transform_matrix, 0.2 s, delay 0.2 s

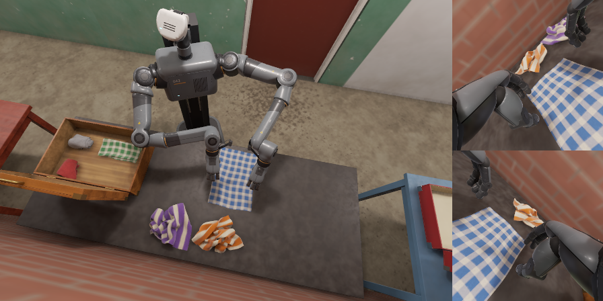R 548 31 906, 0 1 -100, 97 -26 0, 48, tips 17 15 124, 26 79 125, 6 79 125, -15 79 121. L 635 211 905, 0 0 -100, -82 57 0, 48, tips 17 -15 124, 26 -79 125, 6 -79 124, -15 -79 121. Base. Camera 886 -26 1999, -37 12 -92, 24 97 3
right matrix: 0.261 0.965 -0.001 0.548 0.965 -0.261 0.010 0.031 0.010 -0.004 -1.000 0.906; gripper: 0.048; thumb: 0.017 0.015 0.124; index: 0.026 0.079 0.125; middle: 0.006 0.079 0.125; ring: -0.015 0.079 0.121
left matrix: -0.573 -0.819 -0.002 0.635 -0.819 0.573 0.000 0.211 0.002 0.002 -1.000 0.905; gripper: 0.048; thumb: 0.017 -0.015 0.124; index: 0.026 -0.079 0.125; middle: 0.006 -0.079 0.124; ring: -0.015 -0.079 0.121
base: 0.000 0.000 0.000

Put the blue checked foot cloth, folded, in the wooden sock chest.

right matrix: 0.261 0.965 -0.001 0.554 0.965 -0.261 0.010 0.030 0.010 -0.004 -1.000 0.884; thumb: 0.017 0.014 0.124; index: 0.026 0.079 0.124; ring: -0.016 0.079 0.121
left matrix: -0.573 -0.820 -0.002 0.639 -0.820 0.573 -0.001 0.209 0.002 0.002 -1.000 0.882; thumb: 0.017 -0.014 0.124; ring: -0.016 -0.079 0.121
